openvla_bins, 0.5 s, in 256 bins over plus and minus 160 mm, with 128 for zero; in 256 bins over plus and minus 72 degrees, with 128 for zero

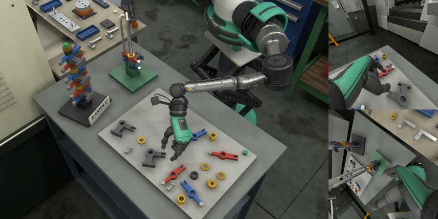R -133 -450 1443, 51 76 -41, -41 63 65, 96, tips 15 -12 123, 21 106 124, 4 106 125, -13 107 122, -28 104 102. L 14 150 1137, -39 76 53, -52 -65 55, 27, tips 15 -18 124, 15 -76 125, 6 -44 74, -10 -40 66, -22 -39 60. Base. Camera 1079, -1 -63 -77

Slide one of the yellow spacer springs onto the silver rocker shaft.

128 128 128 128 128 128 255 128 128 128 128 128 128 128 128 128 128 128 128 128 128 128 149 203 82 129 106 102 71 128 128 128 128 128 128 128 128 128 128 128 128 128 128 128 128 128 128
